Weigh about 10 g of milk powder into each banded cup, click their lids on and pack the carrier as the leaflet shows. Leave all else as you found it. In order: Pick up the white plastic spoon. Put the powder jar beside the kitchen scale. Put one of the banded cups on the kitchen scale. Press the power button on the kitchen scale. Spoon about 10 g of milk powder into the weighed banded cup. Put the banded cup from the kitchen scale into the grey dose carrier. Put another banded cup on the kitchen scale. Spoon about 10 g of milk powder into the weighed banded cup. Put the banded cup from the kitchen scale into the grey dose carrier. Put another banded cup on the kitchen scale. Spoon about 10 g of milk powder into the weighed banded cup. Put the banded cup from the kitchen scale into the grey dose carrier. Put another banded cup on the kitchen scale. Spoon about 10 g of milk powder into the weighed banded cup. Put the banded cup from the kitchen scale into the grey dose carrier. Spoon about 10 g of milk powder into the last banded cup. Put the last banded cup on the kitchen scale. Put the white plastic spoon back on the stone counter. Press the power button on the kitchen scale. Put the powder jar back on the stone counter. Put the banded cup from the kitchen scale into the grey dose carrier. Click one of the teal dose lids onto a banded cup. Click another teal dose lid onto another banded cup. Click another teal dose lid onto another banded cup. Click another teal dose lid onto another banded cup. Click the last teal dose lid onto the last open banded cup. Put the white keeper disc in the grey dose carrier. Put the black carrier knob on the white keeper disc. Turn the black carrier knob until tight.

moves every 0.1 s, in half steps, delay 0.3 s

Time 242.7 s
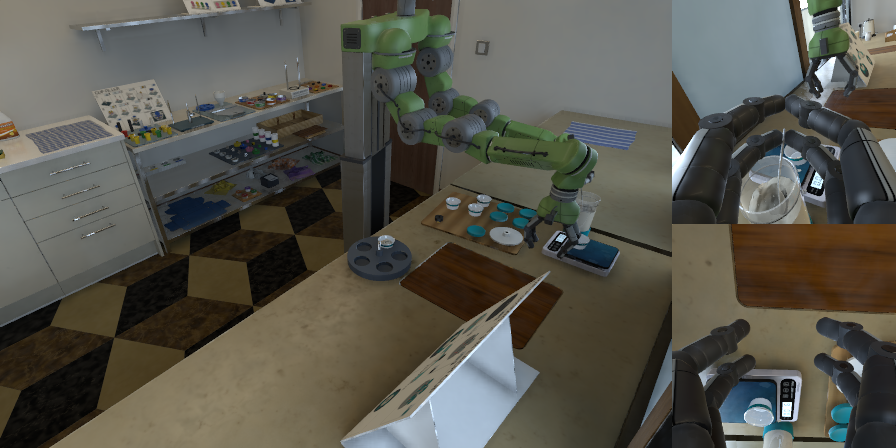C532 R635659468500600500424500565057t519463646i518536646m482537646r482464647e586599529 L680639526473499404408530525000t518507646i518494646m482493646r482508647e638621634

L478512509489500456500
L469504511487500456500
L464500513487500456500
L460498514486500453500
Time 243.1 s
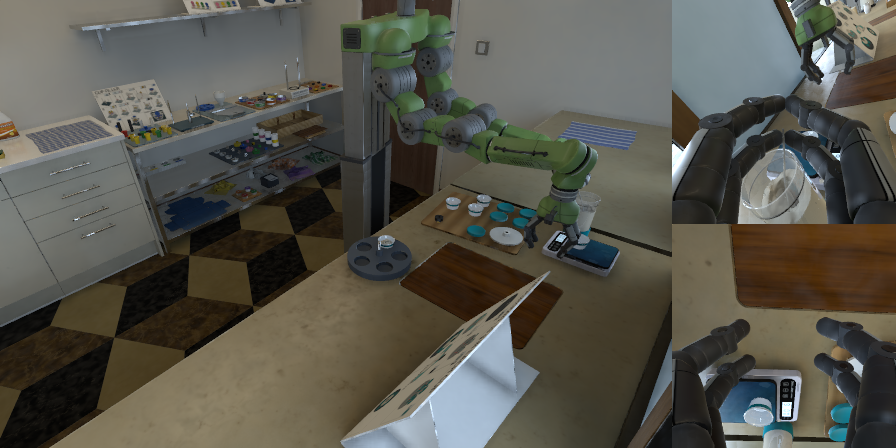C532 R635659468500600500424500565057t519463646i518536646m482537646r482464647e586599529 L677642527473500404422558522000t518507646i518494646m482493646r482508647e635625635

L458498513487500451500
L460498514485500449500
L460486506486500453500
L456474492489500463500
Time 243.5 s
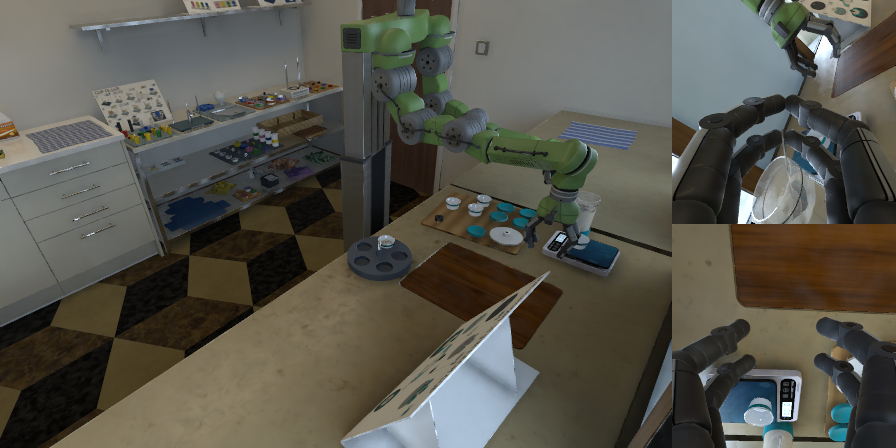C532 R635659468500600500424500565057t519463646i518536646m482537646r482464647e586599529 L669643529474500404447583514000t518507646i518494646m482493646r482508647e627631640

L450472466493502477500
R499498504 L445488437498502493500
L446512421501500503500
L452542423502500507500
